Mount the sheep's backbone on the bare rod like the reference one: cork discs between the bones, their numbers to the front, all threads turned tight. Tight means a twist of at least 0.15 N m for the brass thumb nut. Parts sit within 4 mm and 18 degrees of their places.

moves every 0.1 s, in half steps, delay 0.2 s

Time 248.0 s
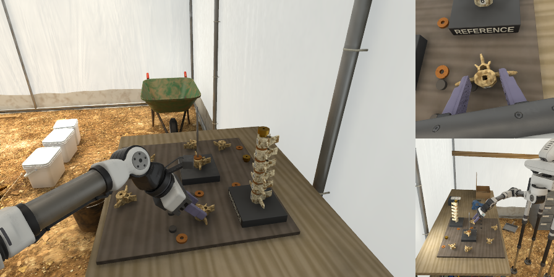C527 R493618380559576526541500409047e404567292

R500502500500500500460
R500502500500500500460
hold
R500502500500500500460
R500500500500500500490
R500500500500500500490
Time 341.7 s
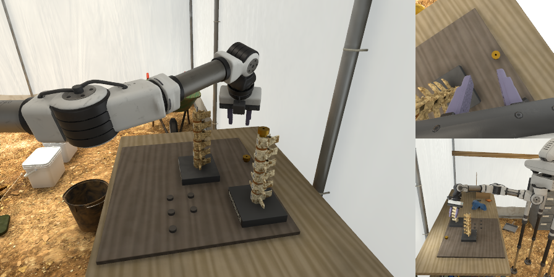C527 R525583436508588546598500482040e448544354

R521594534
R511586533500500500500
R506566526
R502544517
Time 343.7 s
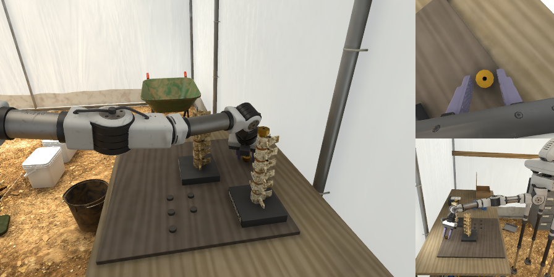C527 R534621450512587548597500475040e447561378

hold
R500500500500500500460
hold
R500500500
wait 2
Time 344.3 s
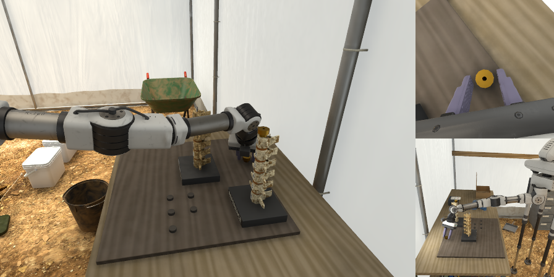C527 R534621450512587548597500475040e447561379

hold
hold
hold
R500480500
R500456500
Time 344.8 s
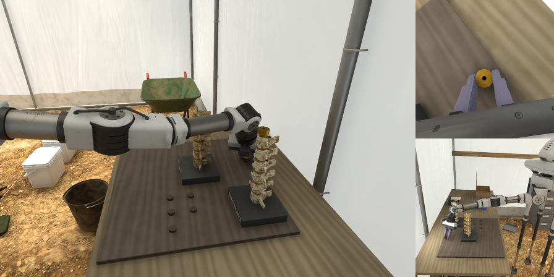C527 R534621450512587548597500475025e447561379

R500428498
R498410500500502500500
R498398500500508500500
R496398499500514500500
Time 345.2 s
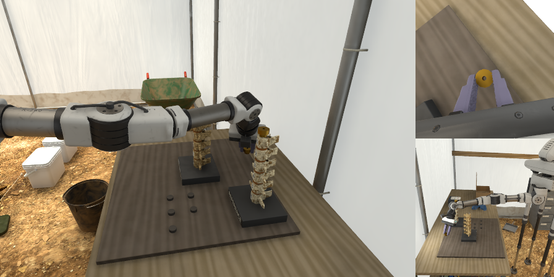C527 R534610450513587548597500475025e448557376

R488400497500524500500
R477404493500532500500
R460410488500534500500
R444418485502536500500
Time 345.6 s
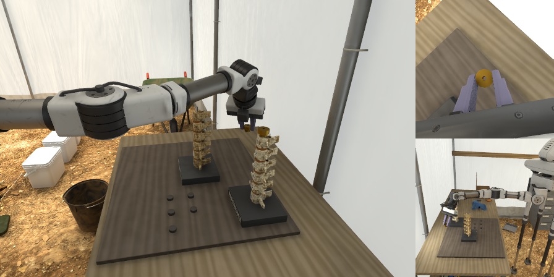C527 R532589449519587546592500462025e449547369

R435426481502536500500
R431432480500534502500
R428438475500534502500
R424448472500534500500e475448447
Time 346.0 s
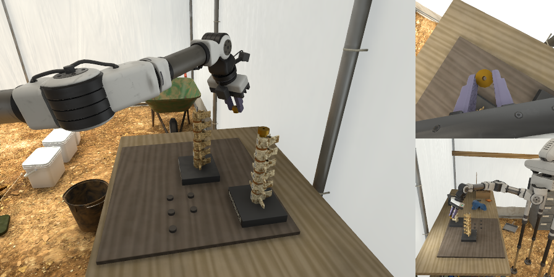C527 R518570445532587538577499436025e446531349

R421464469502532500500e475458449
R425478470501526502500
R441486478500516502500
R460492487
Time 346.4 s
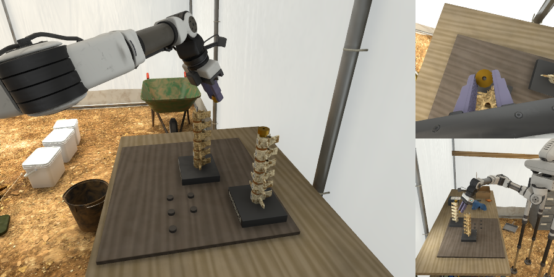C527 R502562438540586531561500420025e440521338

R481498495
hold
hold
hold
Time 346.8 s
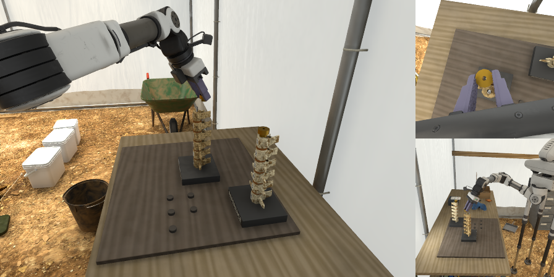C527 R496561436541587529558500419025e438519335

hold
R488502491
R475504482
R472504479
R479506485
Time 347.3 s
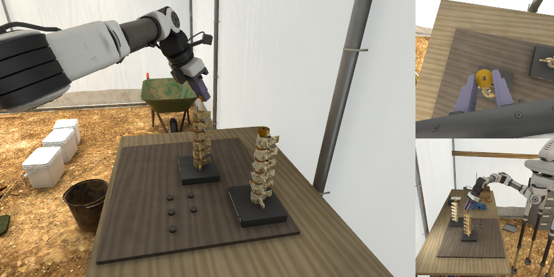C527 R496561436541587529559500419025e438519334

R489508493
R497508497
R498508500
R500508500500502500500
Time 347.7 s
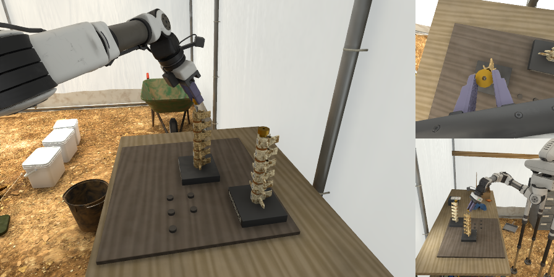C527 R491562432541587529559500419025e436519330

R500508500
R500508500
hold
hold
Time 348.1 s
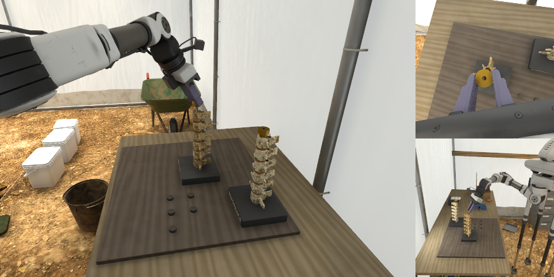C527 R491564432541587529558500418025e436520330

R500500500
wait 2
R500504500
R500508500
R500510500
R500508500500500500515
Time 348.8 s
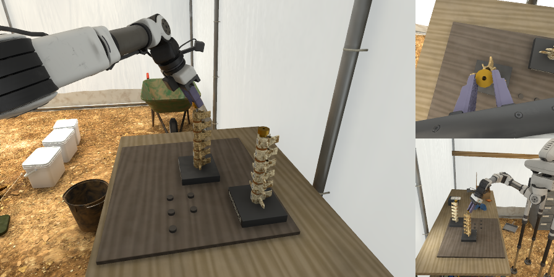C527 R491565432541587529558500418025e436521330

hold
hold
hold
hold
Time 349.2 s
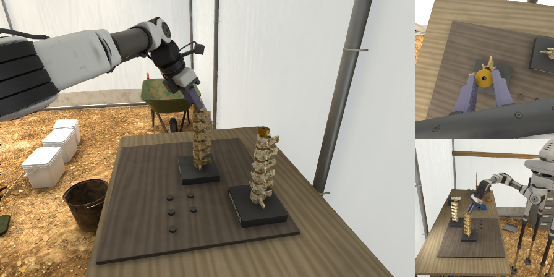C527 R491566432541587529558500418027e437521330

hold
R500500500500500502500
R502500500494500509500
R502498500488500518500
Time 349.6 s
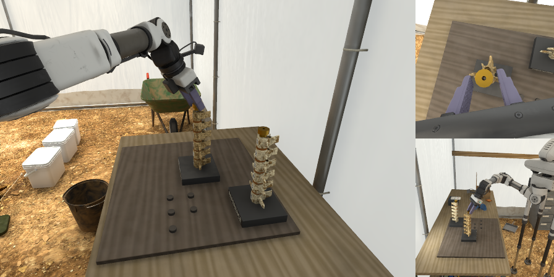C527 R491567432540587529558500418040e437521330

R501500502484500523500
R500502502484500523500
R500502500484500523500
R499500498484500523500
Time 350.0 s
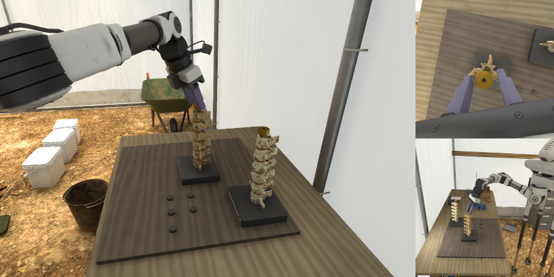C527 R491567432527594519558500418040e439519338

R498502500482500523500
R498504500482500523500
R498504500484500523500
R498502500485496521500
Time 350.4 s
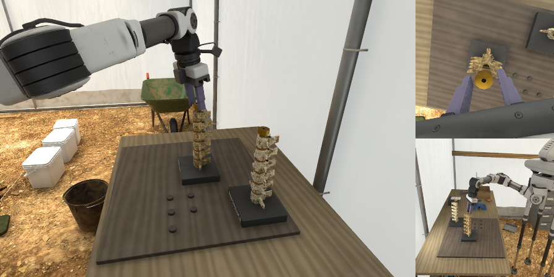C527 R491567432511599507558500419040e442519348

R498502500489476514500
R498500500495452505500
R500500498500424500500
R500500500500400498500
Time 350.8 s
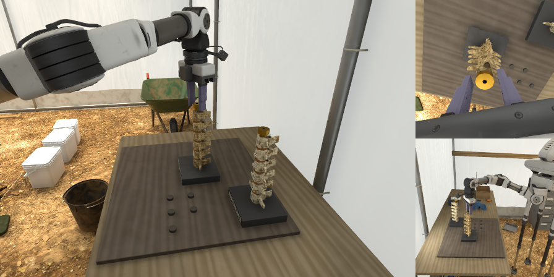C527 R491567432500600500567500426040e444519355

R500500500500390500500
R500500500500388500500
R502500500500388500500
R500500500500386498500
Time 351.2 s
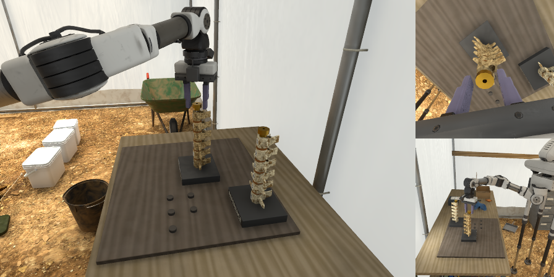C527 R491567432500600500599500489040e444522355

R500500500500386500500
R500500500498388500500
R500500500498388500500
R500500500500386500500
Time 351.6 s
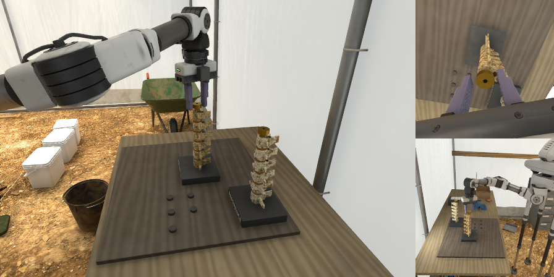C527 R491567432500600500574500567040e445525355

R500500500500388500500
R500500500500388500500
R500500500500388500500
R500500500500390500500
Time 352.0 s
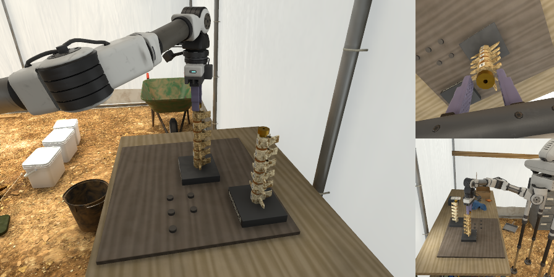C527 R491567432500600500491500600040e446528355

R500500500500410498500
R500502500500436498500
R500500498498466500500
R500500500498488500500
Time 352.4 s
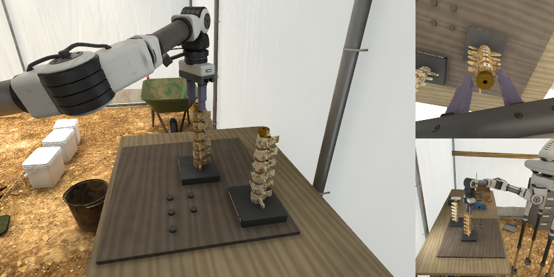C527 R491567432500600501435500576040e446529355

R500500500500498500500
hold
hold
R501500502
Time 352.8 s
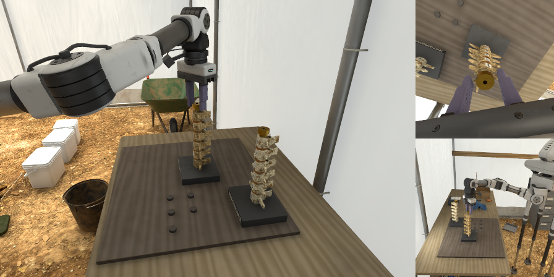C527 R491567432500600500427500569040e446529355

R501500504500500500460
hold
hold
hold
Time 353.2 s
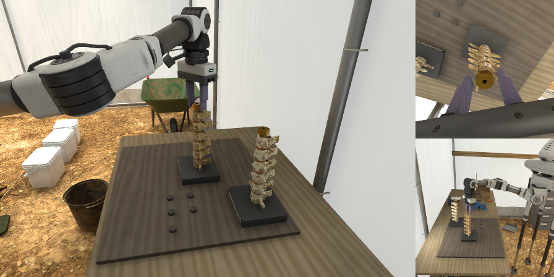C527 R491567433500600500427500569040e446529356

hold
hold
R500500500500504500500
R500500500500522500500
